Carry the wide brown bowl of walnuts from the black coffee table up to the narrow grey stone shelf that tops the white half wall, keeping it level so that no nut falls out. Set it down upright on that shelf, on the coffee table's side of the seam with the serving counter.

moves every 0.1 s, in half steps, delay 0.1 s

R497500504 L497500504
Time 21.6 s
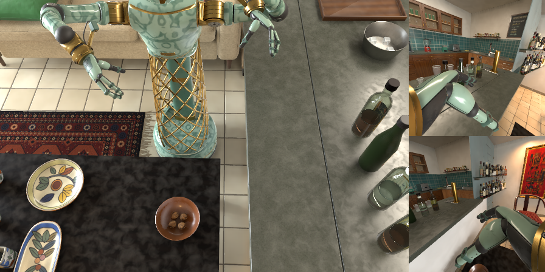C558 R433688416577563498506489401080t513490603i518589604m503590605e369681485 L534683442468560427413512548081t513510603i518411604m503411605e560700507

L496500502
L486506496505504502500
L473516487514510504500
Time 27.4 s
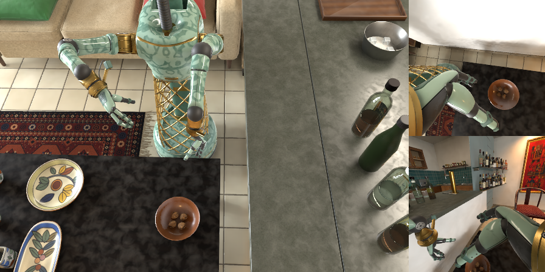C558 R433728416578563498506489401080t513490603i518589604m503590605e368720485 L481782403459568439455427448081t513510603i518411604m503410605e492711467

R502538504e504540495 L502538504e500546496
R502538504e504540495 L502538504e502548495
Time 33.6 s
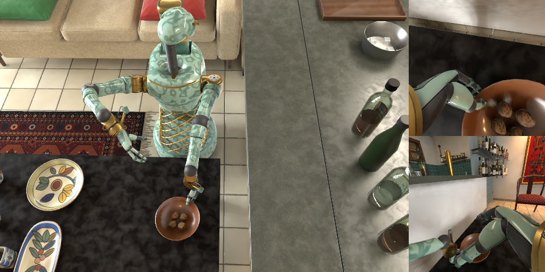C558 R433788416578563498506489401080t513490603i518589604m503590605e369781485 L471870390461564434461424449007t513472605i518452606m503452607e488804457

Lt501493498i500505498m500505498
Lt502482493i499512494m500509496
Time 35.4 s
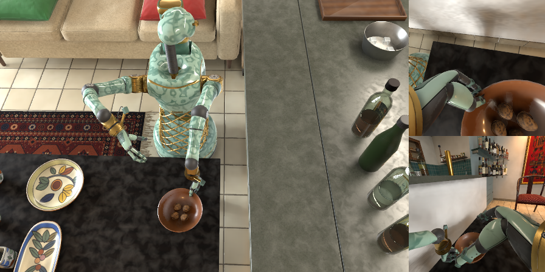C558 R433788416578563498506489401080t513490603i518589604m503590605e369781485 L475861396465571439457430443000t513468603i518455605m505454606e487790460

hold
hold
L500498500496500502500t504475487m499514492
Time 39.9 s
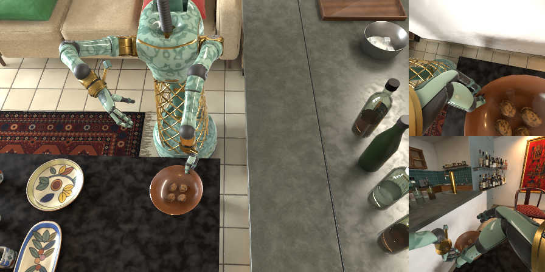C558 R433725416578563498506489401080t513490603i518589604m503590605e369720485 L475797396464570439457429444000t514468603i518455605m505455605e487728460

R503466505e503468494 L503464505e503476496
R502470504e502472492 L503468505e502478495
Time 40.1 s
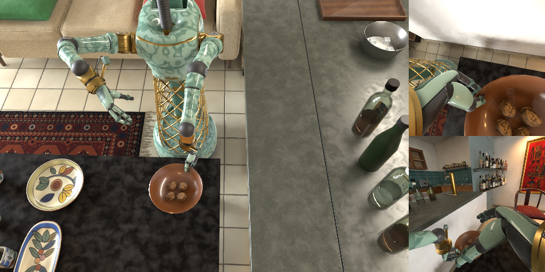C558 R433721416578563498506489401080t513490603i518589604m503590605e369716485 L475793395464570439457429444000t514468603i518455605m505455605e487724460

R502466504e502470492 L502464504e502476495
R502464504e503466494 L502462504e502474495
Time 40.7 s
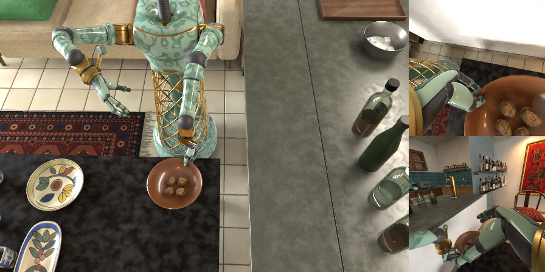C558 R432709416577563498506489401080t513490603i518589604m503590605e369705485 L475782396464570439457429444000t514468603i518455605m505455605e487713460

R504476503e501470493 L501472506e502480495
R502480504e501478493 L503480505e502488495
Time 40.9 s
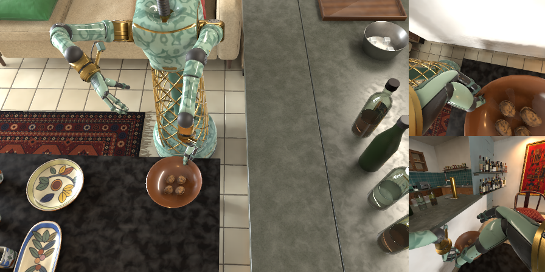C558 R433706416577563498506489401080t513490603i518589604m503590605e369701485 L475778396464570439457429444000t513468603i518455605m505455605e487709460

R502488504e502488492 L503486505e501498493
hold
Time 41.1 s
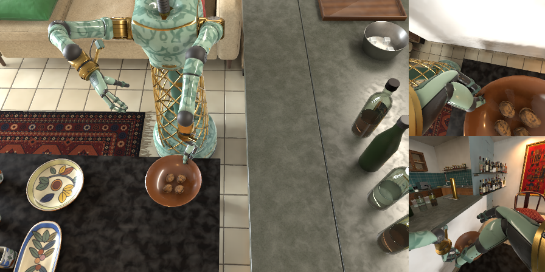C558 R432705416578563498506489401080t513490603i518589604m503590605e369698485 L475777396464570439457429444000t513468603i518455605m504455605e487706460

hold
hold
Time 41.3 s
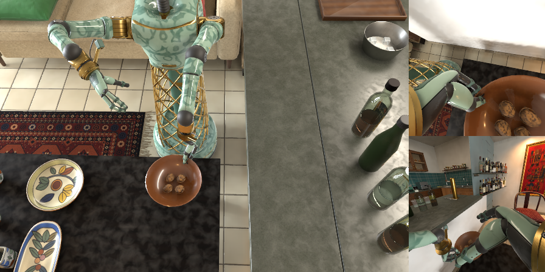C558 R432705416578563498506489401080t513490603i518589604m503590605e369697485 L475777396464570439457429444000t513468603i518455605m504455605e487706460

hold
R503498505 L506484506
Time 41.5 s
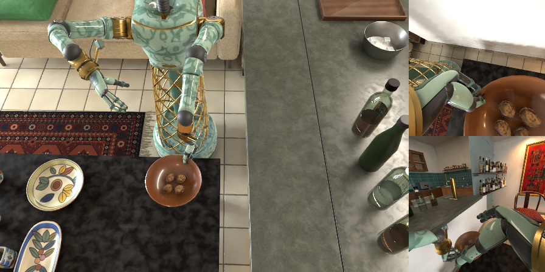C558 R433705416578563498506489401080t513490603i518589604m503590605e369697485 L475777396464570439457429444000t513468603i518455605m504455605e487706460

L508470507
L512456509
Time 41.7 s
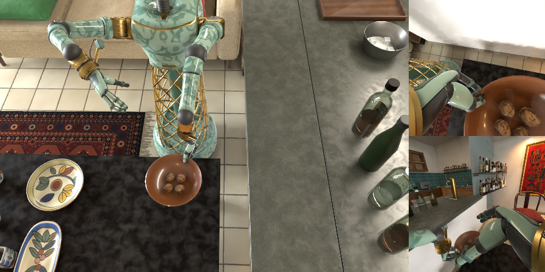C558 R433705416578563498506489401080t513490603i518589604m503590605e369697485 L475775396464570439457429444000t513468603i518455605m504455605e487705460

L516444512498498501500
L523434517497494499500
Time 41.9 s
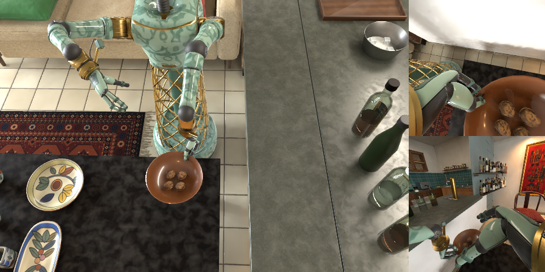C558 R433704416578563498506489401080t513490603i518589604m503590605e369697485 L476769396464570438457429444000t513468603i518455605m504455605e488701461

L530426522497492499500
L540422528497488499500
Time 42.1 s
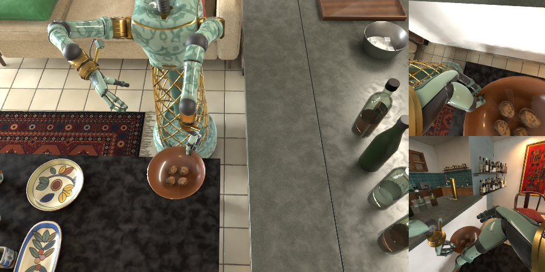C558 R433704416578563498506489401080t513490603i518589604m503590605e369697485 L479762398467571437458430443000t513468603i518455605m504455605e488696463

L550422534497486499500
L559428538498484501500
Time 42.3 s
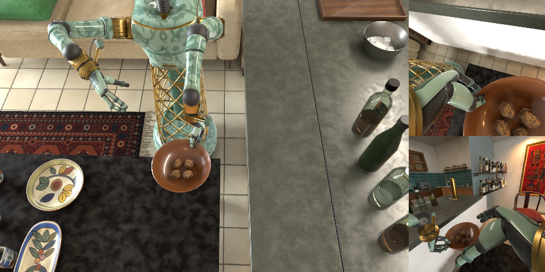C558 R432704416578563498506489401080t513490603i518589604m503590605e369697485 L484753401470571436460430441000t513468603i518455605m504455605e490689467

L566436542498482501500
L573444542498480501500
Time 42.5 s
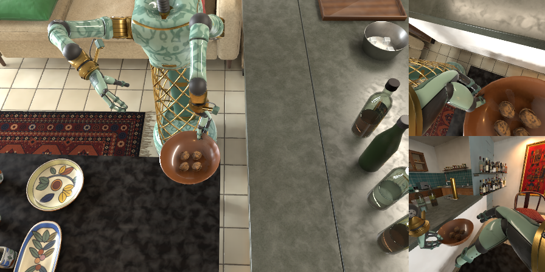C558 R433704416578563498506489401080t513490603i518589604m503590605e369697485 L491746405474571434464430439000t513468603i518455605m504455605e492683472

L576452541498480501500t501476489i498516492m500514491
L581460540497480499500
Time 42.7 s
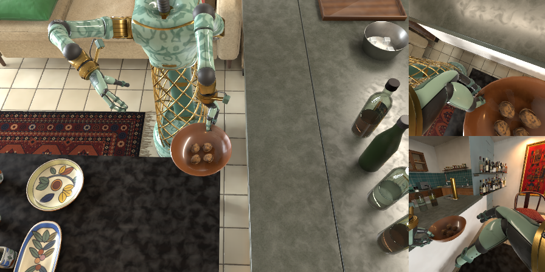C558 R433704416578563498506489401080t513490603i518589604m503590605e369697485 L499740410479570432469429436000t513468603i518455605m504455605e495678477

L585468540497480499500
L587476539498480501500
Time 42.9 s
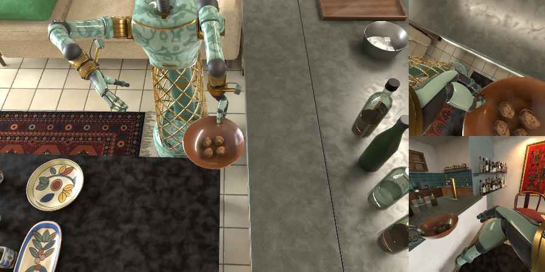C558 R433704416578563498506489401080t513490603i518589604m503590605e369697485 L508736414484570431474429434000t513468604i519456605m504455605e498675481

L591482537500480500500
L592488536499480498500e524496503
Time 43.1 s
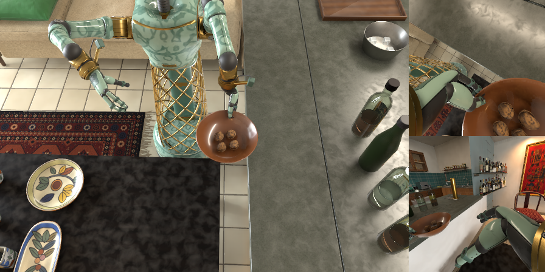C558 R433704416578563498506489401080t513490603i518589604m503590605e369697485 L518734418489570430479429432000t513468604i519456605m504455605e501672484

L593494534497482499500e519502497
L594498531497482499500e529506491
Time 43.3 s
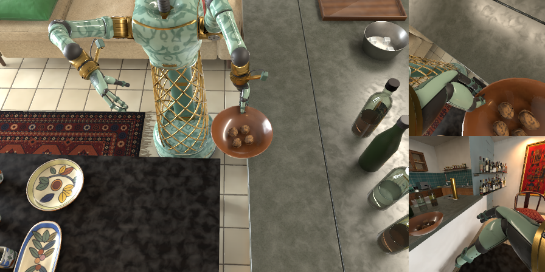C558 R433704416577563498506489401080t513490603i518589604m503590605e369697485 L528733421494571429484430431000t513468604i519456605m504455605e504671485

L592502528499484498500e543508491
L588508523499488498500e546512489
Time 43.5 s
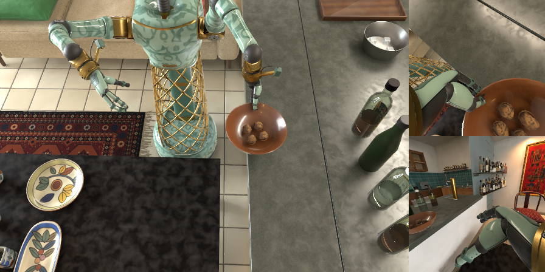C558 R433704416577563498506489401080t513490603i518589604m503590605e369697485 L538733424498571429489429430000t513468604i519456605m504455605e507672486

L578512519497490499500e543516488
L567512514496492497500e538516486
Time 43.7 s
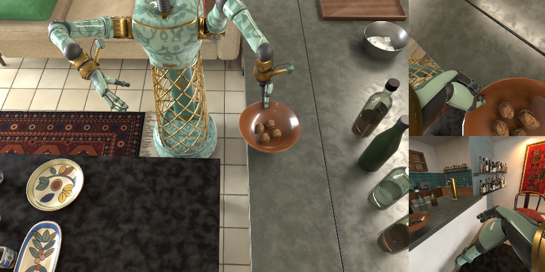C558 R433704416577563498506489401080t513490603i518589604m503590605e369697485 L548734426501571429491430429000t513468604i519456605m504455605e513672485

L553512510498494496500e534516486
L540510506e529516487
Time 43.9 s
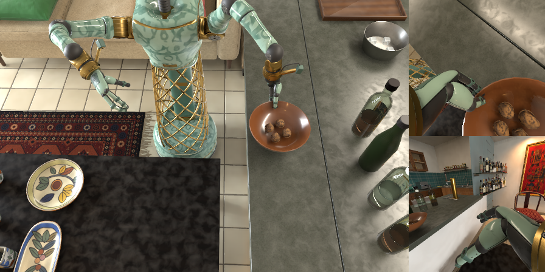C558 R433704416577563498506489401080t513490603i518589604m503590605e369697485 L555736427503571429493430429000t513468604i519456605m504455605e517674484

L527506504e521514489
L514502504e511510492
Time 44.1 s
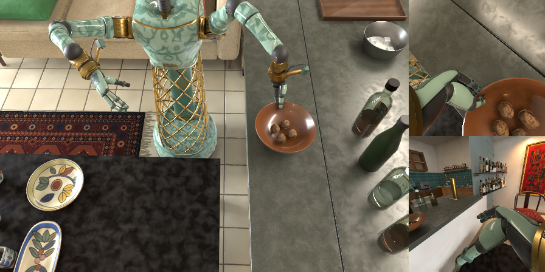C558 R433704416577563498506489401080t513490603i518589604m503590605e369697485 L559737427504571430493430429000t513468604i519456605m504455605e520675483

Le503506494
hold
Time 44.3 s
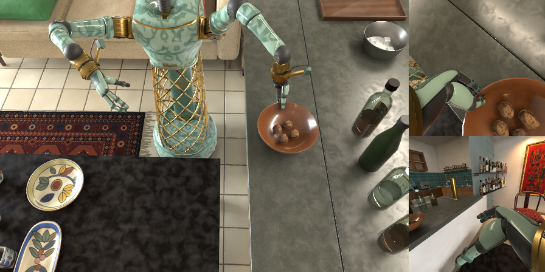C558 R433704416577563498506489401080t513490603i518589604m503590605e369697485 L561738427504571430493430429000t513468604i519456605m504455605e521676483

hold
hold
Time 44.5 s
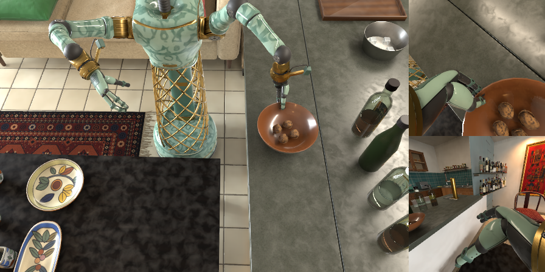C558 R433704416577563498506489401080t513490603i518589604m503590605e369697485 L561738428504571430493430429000t513468604i519456605m504455605e521676483

hold
L497496504
L496496505
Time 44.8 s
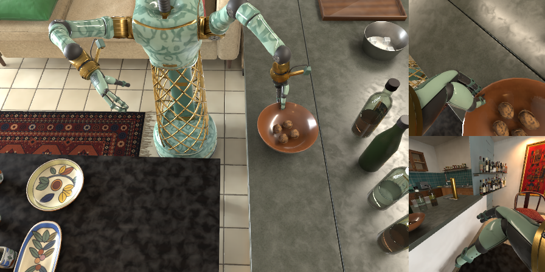C558 R433704416577563498506489401080t513490603i518589604m503590605e369697485 L561738427504571430493430429000t513468604i519456605m504455605e521676483

hold
hold
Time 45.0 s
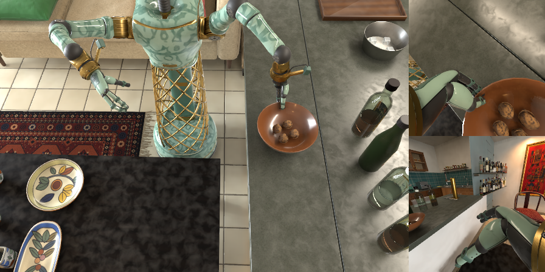C558 R433704416577563498506489401080t513490603i518589604m503590605e369697485 L560738428504571430493430429000t513468604i519456605m504455605e521676483

hold
L497504504
L497512504495500498500t502475488m501515491
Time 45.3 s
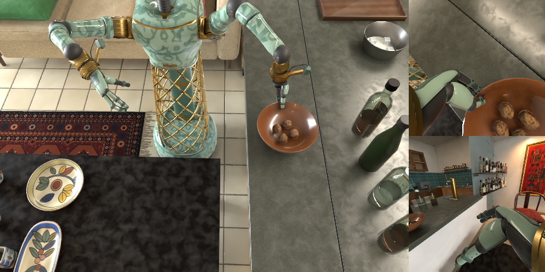C558 R433704416577563498506489401080t513490603i518589604m503590605e369697485 L560738428504571430493430429000t513468604i519456605m504455605e521676483

L497518504
L497520504496500497500
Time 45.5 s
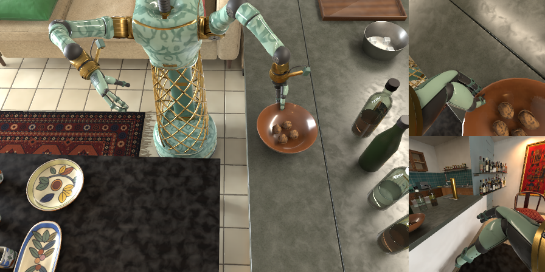C558 R433704416577563498506489401080t513490603i518589604m503590605e369697485 L560739428504570429493429430000t513468604i519456605m503455605e521676483

L497518504
L496514502
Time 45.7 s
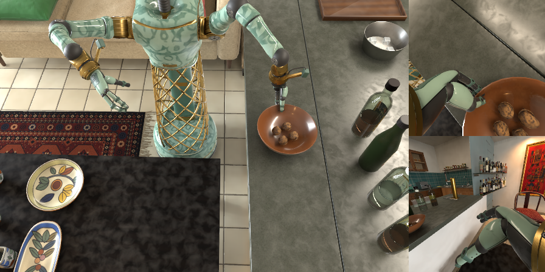C558 R433704416577563498506489401080t513490603i518589604m503590605e369697485 L560742428505570429492429430000t513468604i519456605m503455605e521676483

L497512504
L497510504
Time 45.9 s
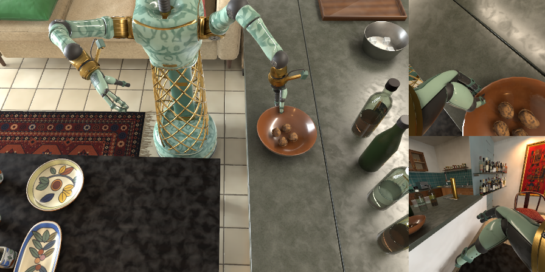C558 R433704416577563498506489401080t513490603i518589604m503590605e369697485 L560744428505570429492429430000t513468604i519456605m503456605e521677482

L497506504
L497504504
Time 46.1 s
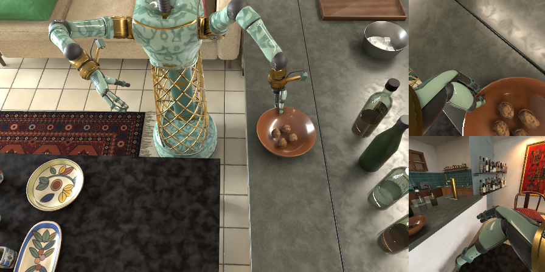C558 R433704416577563498506489401080t513490603i518589604m503590605e369697485 L560746428505570429492429430000t513468604i519456605m503456605e522677482

hold
hold
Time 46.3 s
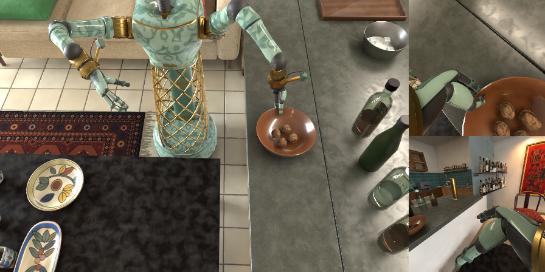C558 R433704416577563498506489401080t513490603i518589604m503590605e369697485 L560746428505570428492429430000t513468604i519456604m503456604e522677481

hold
L498500501500500500500t501487495i498508497m501507496
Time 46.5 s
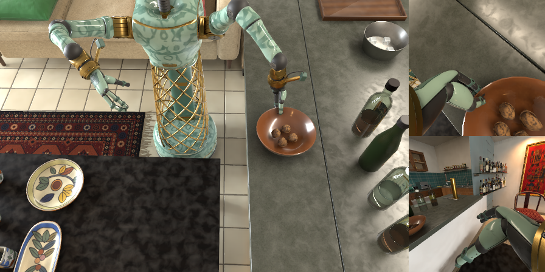C558 R433704416577563498506489401080t513490603i518589604m503590605e369697485 L560746428505570428492429430000t513468604i519456604m503456604e522677481

Lt500499500i500501500m500501500
L499498503t500501500i500499500m500498500
